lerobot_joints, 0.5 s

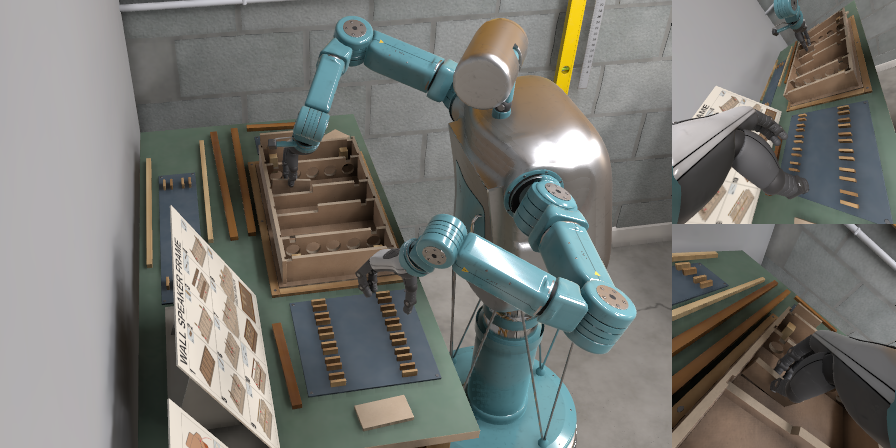R joints 124 34 -117 106 86 -98 160, 521 -243 60, 12 11 -99, 0 -99 -11, 3, tips 16 39 124, 23 56 125, 4 57 125. L joints 124 88 -90 120 112 -73 -16, 420 330 173, 0 0 -100, -64 77 0, 66, tips 15 -7 125, 21 -87 126, 4 -87 125. Torso joints 216. Base. Camera 732 1405 1197, -15 -78 -61, -98 19 1
{"right_j1.pos": 123.6, "right_j2.pos": 34.5, "right_j3.pos": -117.3, "right_j4.pos": 106.0, "right_j5.pos": 85.7, "right_j6.pos": -97.5, "right_j7.pos": 159.5, "right_grip.pos": 3, "right_thumb_x.pos": 15.9, "right_thumb_y.pos": 38.5, "right_thumb_z.pos": 124.0, "right_index_x.pos": 23.4, "right_index_y.pos": 55.8, "right_index_z.pos": 124.8, "right_middle_x.pos": 4.0, "right_middle_y.pos": 56.5, "right_middle_z.pos": 125.3, "left_j1.pos": 123.8, "left_j2.pos": 88.3, "left_j3.pos": -89.7, "left_j4.pos": 119.9, "left_j5.pos": 112.2, "left_j6.pos": -73.0, "left_j7.pos": -16.3, "left_grip.pos": 68, "left_thumb_x.pos": 15.1, "left_thumb_y.pos": -6.8, "left_thumb_z.pos": 124.6, "left_index_x.pos": 21.1, "left_index_y.pos": -87.2, "left_index_z.pos": 125.5, "left_middle_x.pos": 4.1, "left_middle_y.pos": -87.4, "left_middle_z.pos": 125.1, "t1.pos": 216.2, "forward.pos": 0.0, "left.pos": 0.0, "turn_left.pos": 0.0}

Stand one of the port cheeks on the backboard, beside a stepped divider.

{"right_j1.pos": 122.5, "right_j2.pos": 31.4, "right_j3.pos": -118.1, "right_j4.pos": 103.1, "right_j5.pos": 86.8, "right_j6.pos": -99.9, "right_j7.pos": 158.8, "right_grip.pos": 0, "right_thumb_x.pos": 20.3, "right_thumb_y.pos": 71.9, "right_thumb_z.pos": 106.3, "right_index_x.pos": 19.9, "right_index_y.pos": 35.1, "right_index_z.pos": 114.3, "right_middle_x.pos": 5.0, "right_middle_y.pos": 43.7, "right_middle_z.pos": 119.3, "left_j1.pos": 123.8, "left_j2.pos": 88.2, "left_j3.pos": -89.7, "left_j4.pos": 119.8, "left_j5.pos": 112.2, "left_j6.pos": -73.0, "left_j7.pos": -16.3, "left_grip.pos": 69, "left_thumb_x.pos": 15.1, "left_thumb_y.pos": -6.6, "left_thumb_z.pos": 124.5, "left_index_x.pos": 21.0, "left_index_y.pos": -87.4, "left_index_z.pos": 125.5, "left_middle_x.pos": 4.1, "left_middle_y.pos": -87.6, "left_middle_z.pos": 125.1, "t1.pos": 216.2, "forward.pos": 0.0, "left.pos": -0.1, "turn_left.pos": 0.0}
